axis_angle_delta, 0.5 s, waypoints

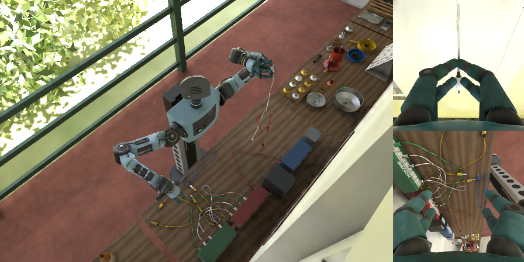R 297 -409 1137, 5 26 -96, -98 17 0, 88, tips 19 -52 131, 19 52 131, -19 52 131, -19 -52 131. L 334 251 1576, 99 0 13, 0 100 -1, 0, tips 19 3 131, 19 -7 132, -19 -10 130, -19 11 130. Base. Camera 780 -662 2594, -40 35 -85, 71 70 -5

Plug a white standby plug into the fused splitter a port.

right position: 0.0 0.0 0.0; gripper: 8.8; thumb: 0.0 -0.1 -0.1; index: 0.0 0.0 0.0; middle: 0.0 0.0 0.0; ring: 0.0 0.0 0.0
left position: -0.2 0.2 0.8; rotation: 0.03 -0.99 0.10 1.5; thumb: 0.0 -2.0 -1.2; index: 0.0 3.0 -1.9; middle: 0.0 2.6 -1.5; ring: 0.0 -2.6 -1.5
base: 0.0 0.0 0.0
